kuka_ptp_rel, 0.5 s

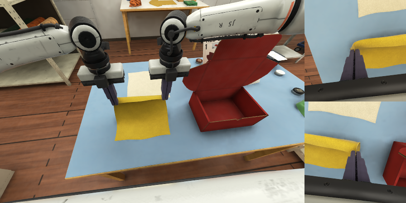R joints 111 25 -110 98 -72 77 -115, 452 -92 126, 0 0 -100, 4 -100 0, 2. L joints 94 33 -89 101 94 -92 71, 449 121 121, 0 0 -100, 4 -100 0, 2. Torso joints 326. Base. Head -6 52. Camera 145 -7 488, 62 -6 -78, -10 -100 0

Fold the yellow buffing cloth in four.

R: PTP_REL {A1 -0.53, A2 1.02, A3 -2.97, A4 6.06, A5 -2.57, A6 -4.35, A7 4.39}
R: GRIP(0.0)
L: PTP_REL {A1 -2.13, A2 1.64, A3 -1.11, A4 5.37, A5 -2.22, A6 1.95, A7 3.65}
L: GRIP(0.0)
SET_torso({t1 -1.4})
